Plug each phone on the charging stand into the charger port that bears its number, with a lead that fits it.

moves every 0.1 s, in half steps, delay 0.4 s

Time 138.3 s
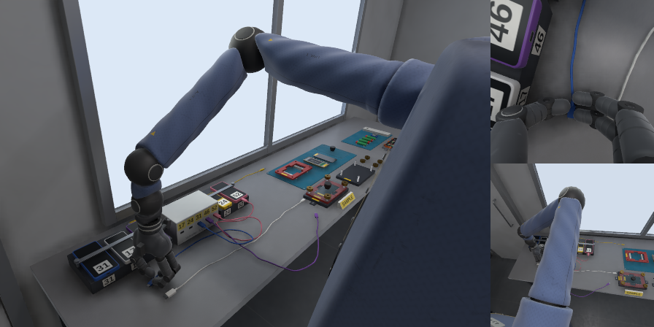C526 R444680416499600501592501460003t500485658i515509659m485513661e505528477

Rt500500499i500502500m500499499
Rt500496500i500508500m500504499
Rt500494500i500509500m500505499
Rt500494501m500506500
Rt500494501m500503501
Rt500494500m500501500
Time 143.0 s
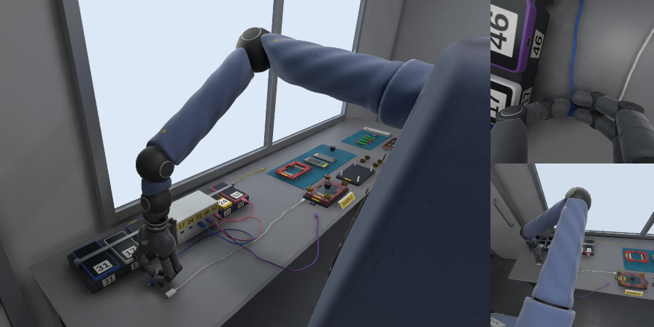C526 R444677416491600499590507457003t500485658i515509659m485513661e510528482

hold
hold
hold
Ri500498499
Rm500496498
Rt500504498
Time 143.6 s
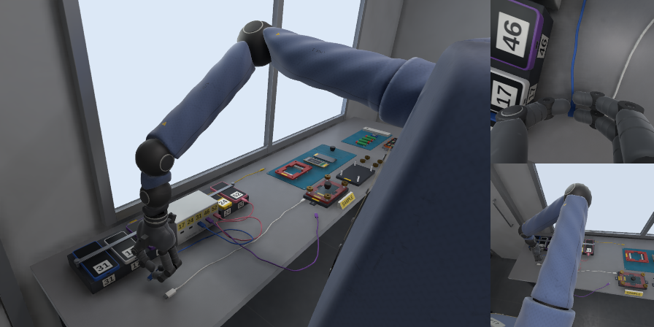C526 R444674416491600499590507457003t500485658i515509659m485513661e510524481

R498488493499506502500t500505498i500497499m500495498
R496476488499512502500t500505497
R493466483499520502500m500494497
R491460478499528502500t500506497i500496498
R488464473499532502500
R487470470499534504500
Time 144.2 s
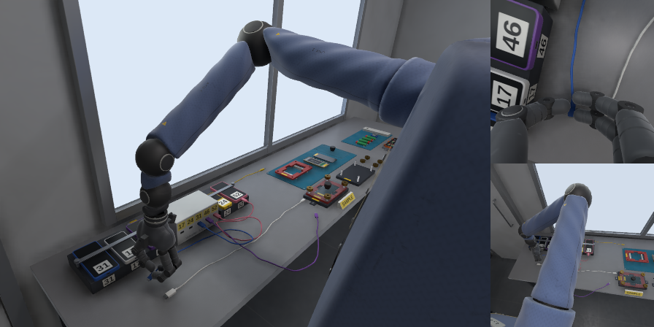C526 R443672416491600499589508454003t500486659i515509659m485513661e510523482

R489480471499534504500
R490490469501534503500e478508479
R488496468501534503500e474510476
R488498468499534504500e476514477
R489498471499534504500
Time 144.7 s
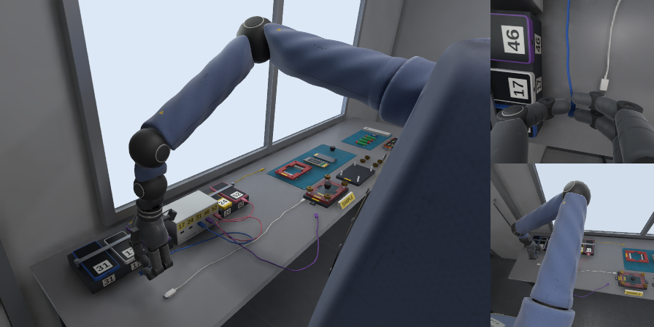C526 R440663409488599501572509431003t500486659i515508659m485513661e509522480

R489498471501534504500
R489498471501534503500
R488498468501536503500
R487498470502536505500
R489500471502534505500
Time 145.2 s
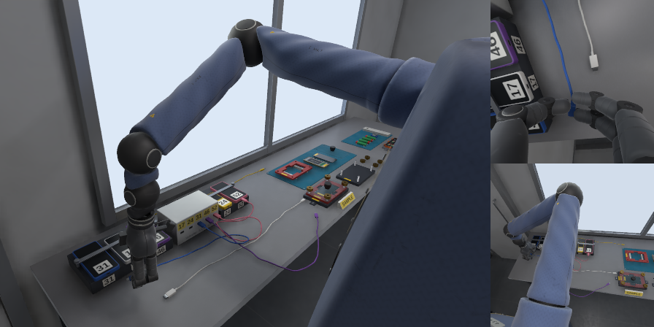C526 R437663402486599505545511411002t500486659i515508659m485513661e502525473

R489498471501534503500e473510467
R488498468501534503500
R487498470503534503500
R488498473503534503500
R489498477503536503500
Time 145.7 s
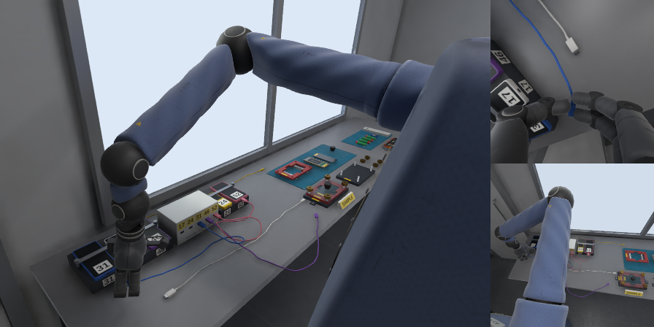C526 R434663394485598511512513402002t500486659i515508659m485513661e495528465

R490498486503536503500e477492462
R492498497503534503500e480472461
R491498507504534501500e487478472
R492498516502534501500e494498487
R494498523502534501500e497510497
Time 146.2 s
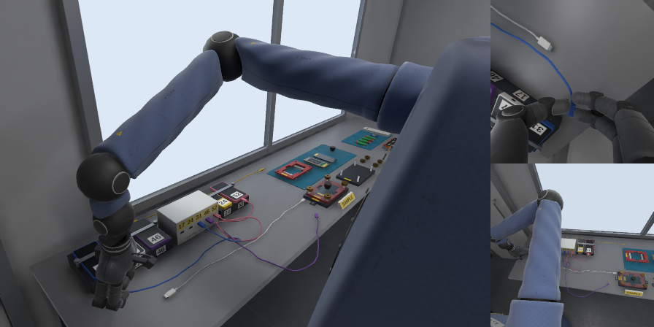C526 R430663388487597518478515404002t500486659i515508659m485513661e487530454

R494502523504532501500e495494490
R495508520504528501500e492480480
R489518519504520501500e493496485
R484526520502516501500e494518494
R482524521
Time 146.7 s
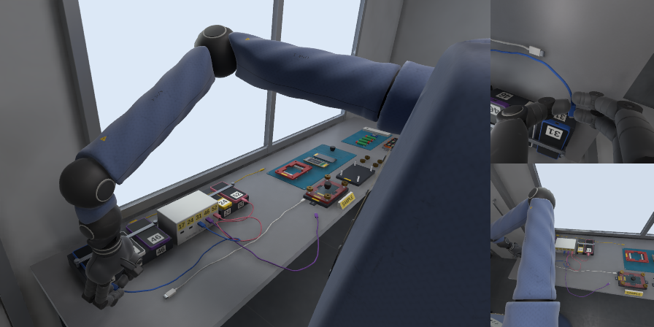C526 R428663392493597524448517416002t500486659i515508659m485513661e485526449

R480510521
R488502511
R497498501
hold
hold
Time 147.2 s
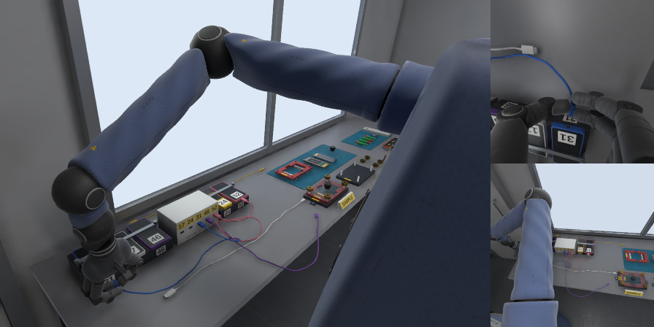C526 R424669399496596526435518426002t500486659i515508659m485513661e483528447

R502498501497502503500
R501496503494502504500
R502494505492502504500
R502496505492502504500
R500496506494502504500
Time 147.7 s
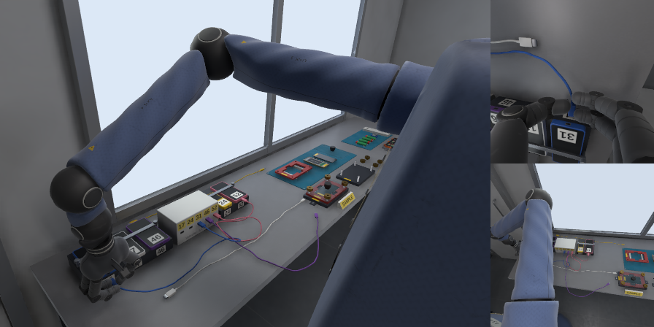C526 R423669400495596526435517426002t500486659i515508659m485513661e484528448

R496496505495500502500
R494496504497500501500
R494498506
R495498502
hold
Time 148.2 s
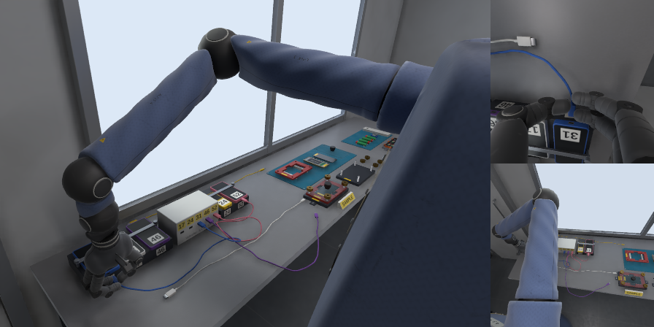C526 R423668401492598520433510426002t500486659i515508659m485513661e488529455

hold
hold
R497498503497498501500
R492496506
R494496504
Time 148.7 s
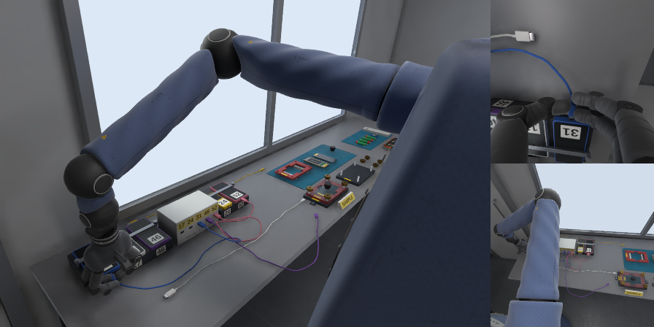C526 R421668403492598520433509426002t500486659i515508659m485513661e488529455

R498498499
R499500497
R498502499
R497504501
R497502501
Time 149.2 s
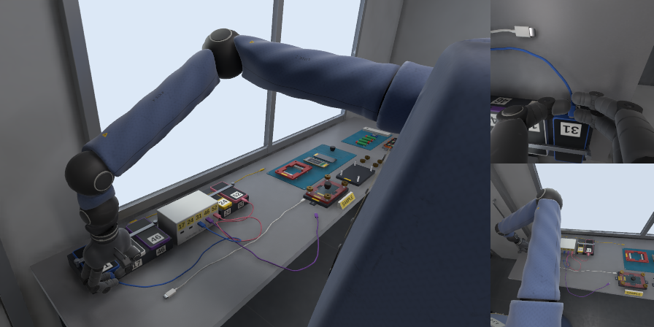C526 R420668404491598518434508425002t500486659i515508659m485513661e489529457

R496502501
R496502501
hold
hold
R497498501499500502500m500493497
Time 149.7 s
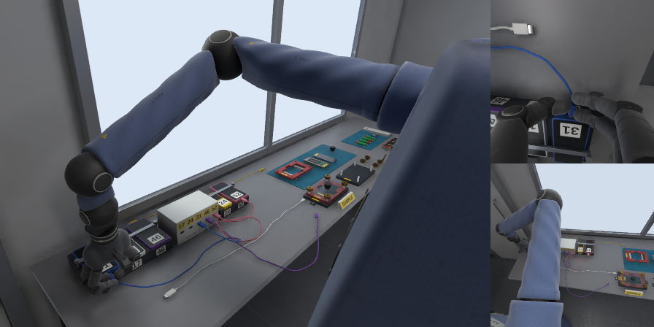C526 R419669404491598518434508425002t500486659i515508659m485513661e489530457

R495498502
R494498504
R494498504
R494498504497500501500
R494498504
hold
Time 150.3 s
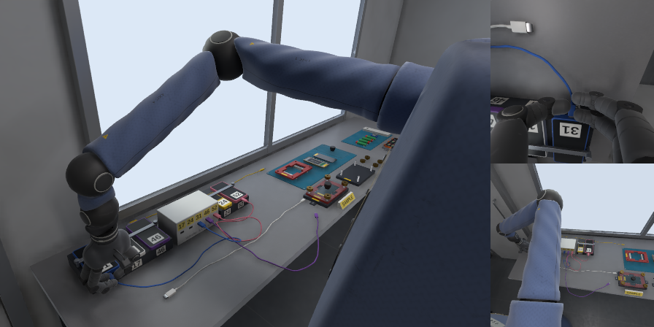C526 R419670405491598518434507425002t500486659i515508659m485513661e489530457

hold
hold
hold
hold
hold
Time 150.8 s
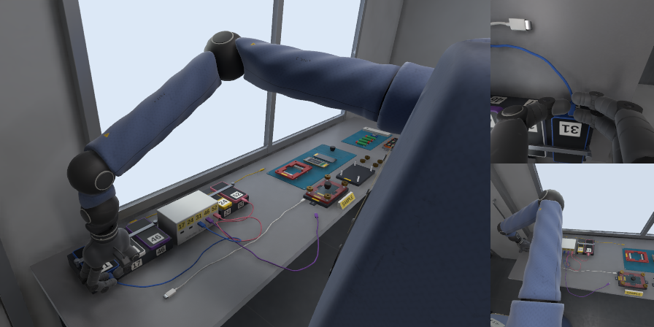C526 R418670405490598516434506425002t500486659i515508659m485513661e490531458

hold
hold
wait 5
R495498502503500499500t500507496i500495498m500492496
R494498504t500508496
R492498504503500499500t500508495i500495497
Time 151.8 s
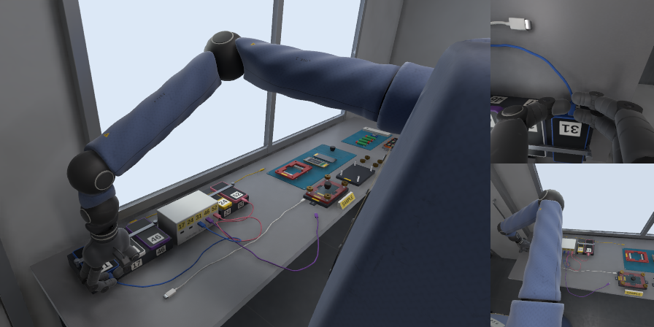C526 R418670405490598516434506425002t500486659i515508659m485513661e490531458

R492498506503500497500m500491495
R492498506503500497500t500509495i500495497
R492498506504500499500
Re493496489
hold
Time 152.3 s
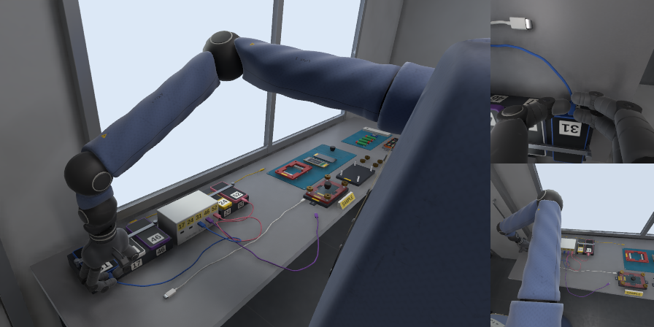C526 R418670405492598518434508425002t500486659i515508659m485513661e489531456

hold
hold
R497498503m500491496
R497498501500500500500t500505497i500499499m500495497
R501498498495500502500t500499498i500506500m500501498
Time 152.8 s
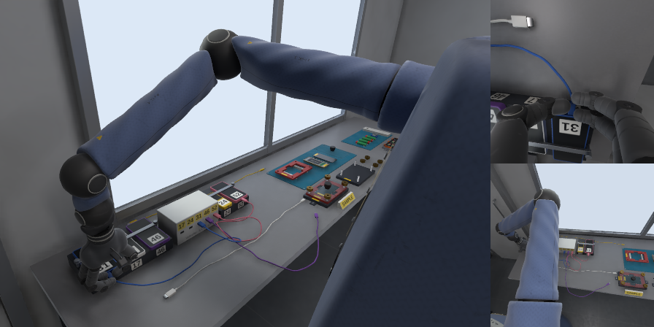C526 R417670406492598520434510425002t500486659i515507659m485513661e488529455

R506498496490500505500t500495500i500510501m500505499
R508498494487500506500t500494500i500510500
R510498491487500508500
R508498490489500507500t500498500i500503500
R504498489492500504500
R497500490495500502500
R489500496
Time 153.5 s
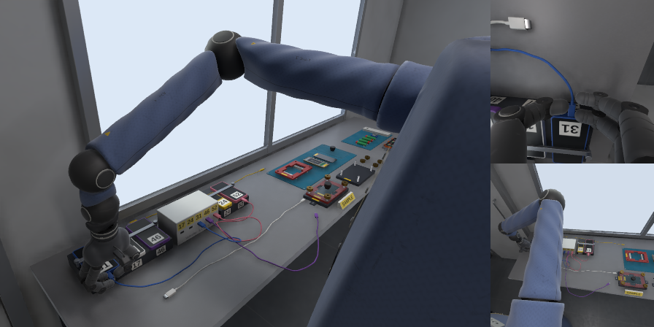C526 R418670405489599512434502425014t500481658i515517660m485517660e493531463

R487496502
R488492504
R485494512t500501500
R482496515
R479494516
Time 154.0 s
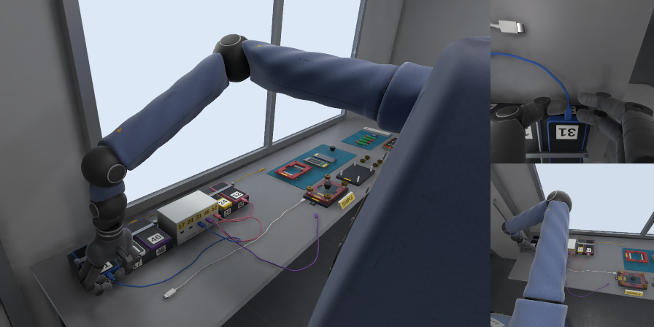C526 R418670403486599507434496425016t500479658i515519660m485518660e494533465

R482494515
R490494509t500502500
R499494504e499494497
R505490498501498498500t500502500e502488501
R512484491499498496500e502488501
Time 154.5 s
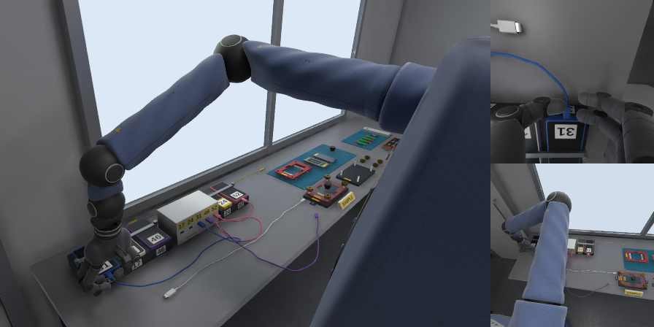C526 R418670403486599506434496425017t500479659i515519660m485518660e495533465

R517474489496500492500
R517466489496500488500t500499500
R513468492496500488500
R508478494497500490500
R503488497
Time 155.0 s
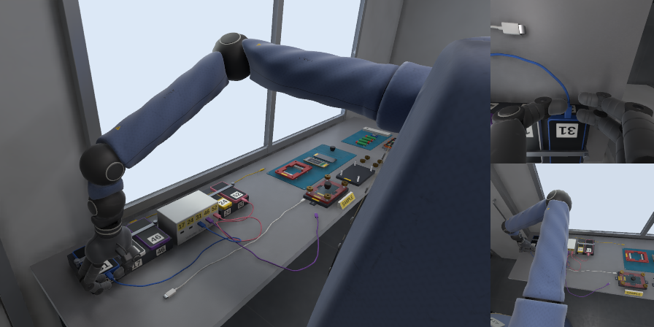C526 R419668402488599506434496425014t500481659i515519660m485518660e495530466

R501494498499500497500
hold
hold
R505498498502494501500t500498500i500502500m500503500
R511498498502486501500
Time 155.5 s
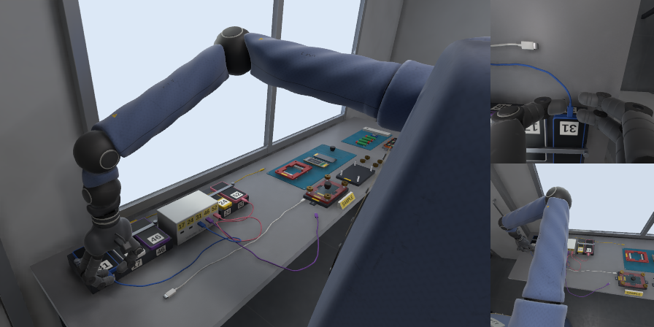C526 R422662401495600503434499425015t500480659i515519660m485518660e495528466

R517498500500480500500m500502500
R523498502500474500500
R525500500500468500500e508486507
R528500499500466500500
R527498501501466498500
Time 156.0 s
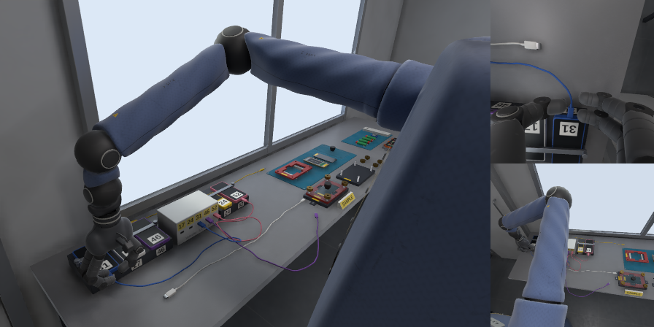C526 R424662401495600503439499421019t500479659i515520660m485520660e496527467

R527498501501466498500
R528500504500466500500
R529500502500466500500
R527498501500466500500e510486508
R528498499500464500500e509484505
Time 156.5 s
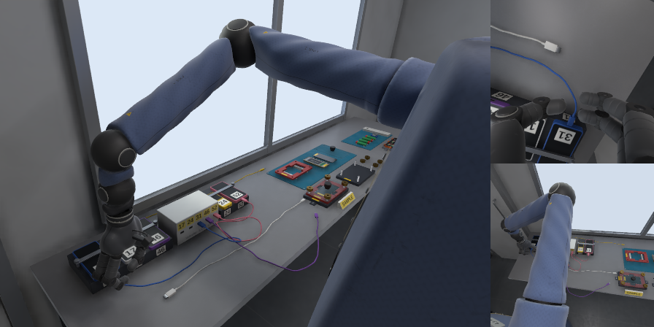C526 R431662402495600501466499406019t500478659i515520660m485520660e499522469

R527498501500466500500e513486511
R529498502500466500500
R529498502500466500500
R527500501501466498500
R527500501503466499500
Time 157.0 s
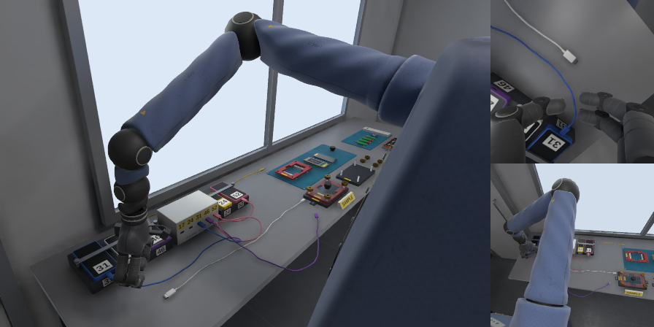C526 R439663403495600499500499400019t500478659i515520660m485520660e503518472

R527498501502466501500
R527498501500466500500e512486508
R529500502500466500500e512486508
R529502502500466500500e510490508
R527506501500466500500
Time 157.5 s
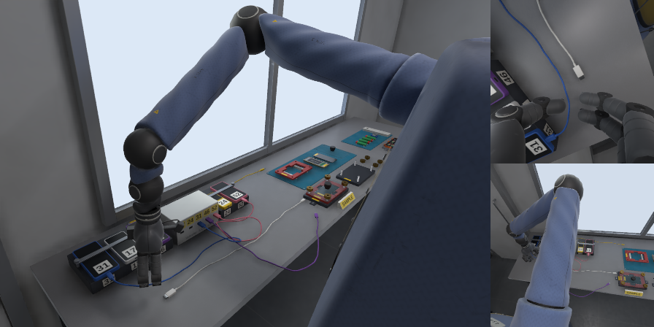C526 R446663404495600499532500405020t500478659i515520660m485520660e506514475

R525514500501468498500
R525522500501470498500
R519526500500476500500
R515530499500482500500
R509532499500490500500
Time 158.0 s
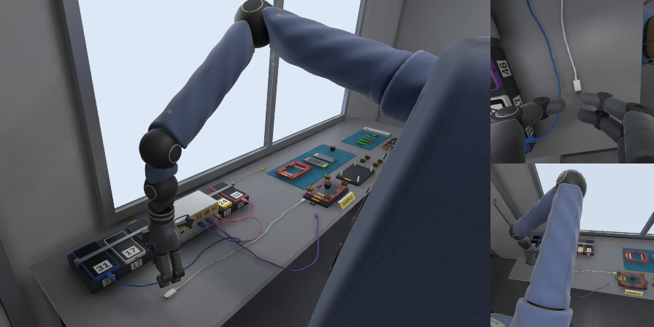C526 R454664405496600497562500421020t500478659i515520660m485520660e508512476

R503528497500496500500e492520497
R501514496e496508499
R501502498e498506499
Re501504503
hold
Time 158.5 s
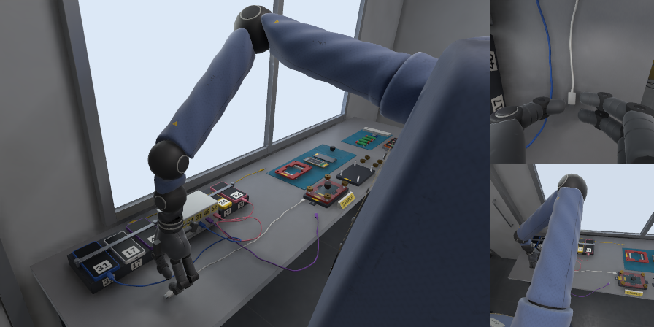C526 R458673406497600496574499433020t500478659i515520660m485520660e507517476

hold
hold
R500514500e507536517
R499528502502498501500e510564527
R500530500e506554519
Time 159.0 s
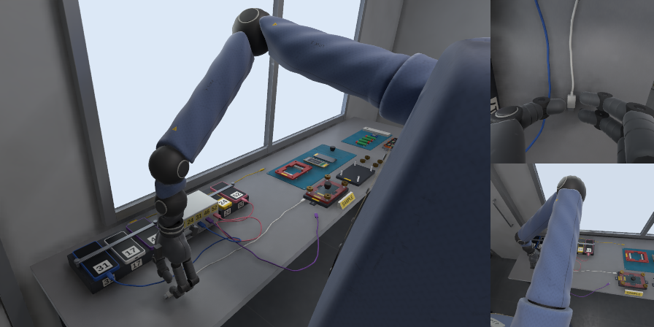C526 R459674406497600496575499433020t500478659i515520660m485520660e507517476

R500522500e499530504
R501512498
hold
R501498496
hold
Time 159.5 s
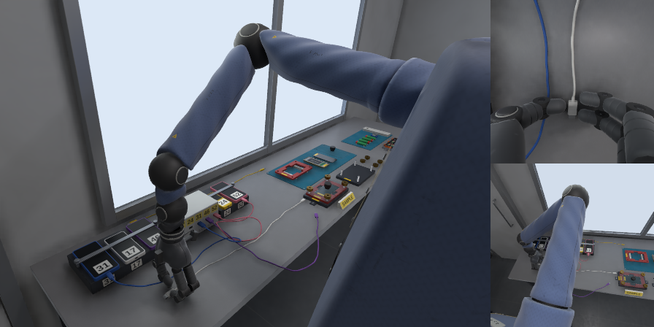C526 R458680407497600496575500434020t500478659i515520660m485520660e508527480

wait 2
Rt500506500i500496501m500495500
hold
Ri500495500m500495500
Rt500501500i500495500m500498500
Rt500498500i500495500m500500499
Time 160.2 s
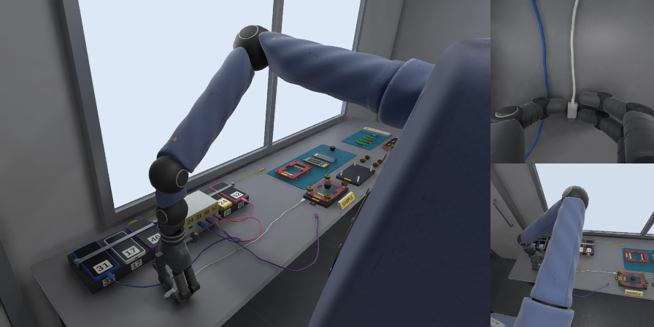C526 R459681406497600497575500434019t500479659i515520660m485520660e507527479

Ri500495500
Ri500495500
Ri500495500
Ri500495500
Ri500495500
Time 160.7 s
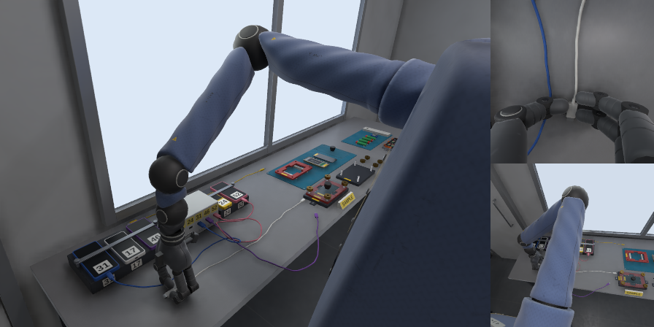C526 R459681406497600497575500434010t500482659i515513660m485517660e507527479

Ri500495500
Rt500502499i500499499
Rt500504499i500498499m500499500
Rt500505498i500498498m500498499
hold
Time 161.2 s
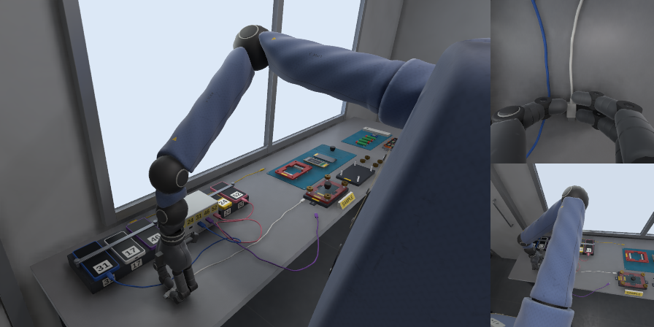C526 R459680406497600497575500434009t500481659i515508661m485517660e507527479

hold
R501496498
R501490498
R499484497
R499478497i500496498m500497500
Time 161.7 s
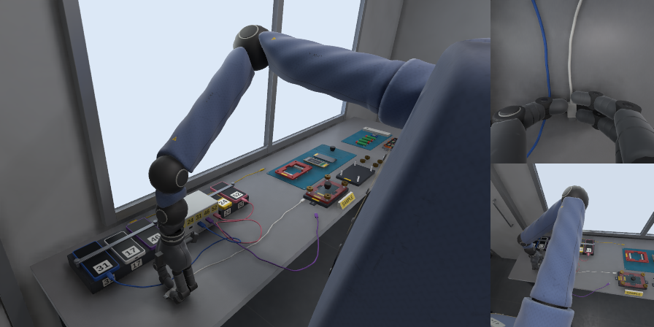C526 R458681406497600497575500434007t500482659i515508660m485517659e507527479

R501474498t500504498m500497499
R501472498
R499478496t500505498i500495497m500497498
Rm500497499
hold
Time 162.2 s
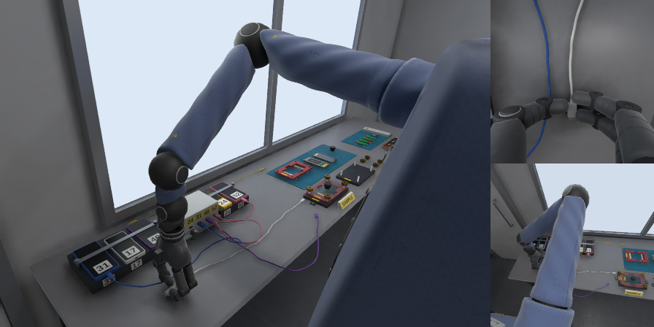C526 R458677407497600497575500434007t500483658i515508661m485516660e509524480

R501498498
hold
hold
R499480502500506500500
R498460506498512499500e514474507
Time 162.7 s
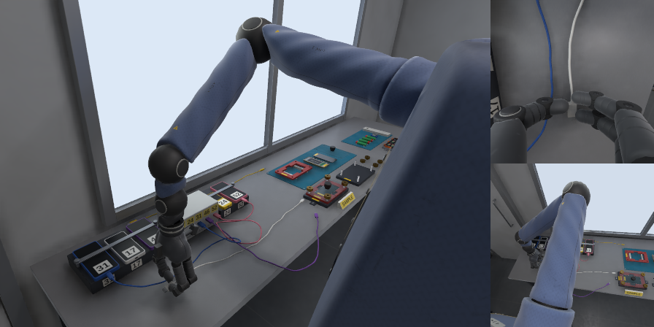C526 R458674406497600497575500434006t500483658i515508661m485516660e509522480

R499442515499518497500m500496498
R501436522499526497500
R500452525498532499500
R499472527496534499500
R498488529497536497500
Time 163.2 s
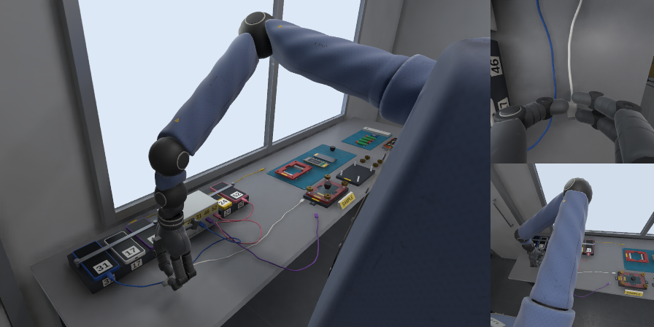C526 R458666408497600496569499428006t500483658i515508661m485516660e512516482

R498496529497536497500e526508524
R500500530498536499500
R500498530498536499500
R501498528498534499500
R501498526497534501500
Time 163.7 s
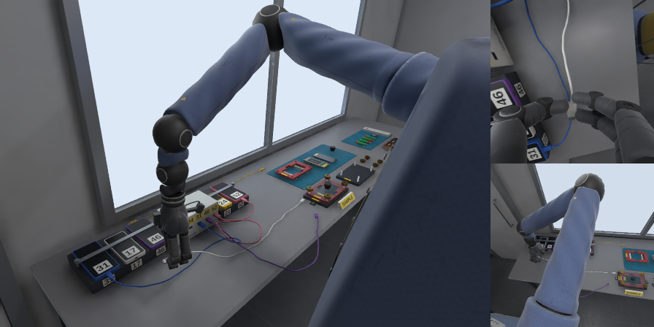C526 R458659417497600494542496409006t500483659i515508661m485516660e521515489

R505498527497536501500e533512526
R508496526496536501500e534510525
R510496525496534501500
R512498526497534501500
R514498526497536501500
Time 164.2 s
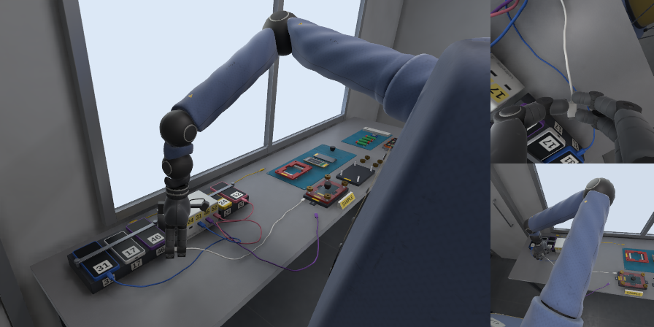C526 R459659425495600493508493401006t500483659i515508661m485516660e529518496

R515498524497536501500
R515498524497534501500
R515498524497534501500e537506521
R517498523497534501500
R517498523497534501500
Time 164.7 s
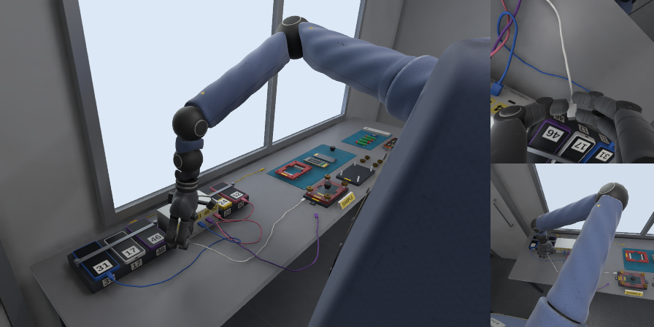C526 R462659433491599492474490404006t500483659i515508661m485516660e539522503

R515508524497536501500
R513520524499534502500
R507534524499526502500
R498542523499520502500e513534511
R488530523499514502500
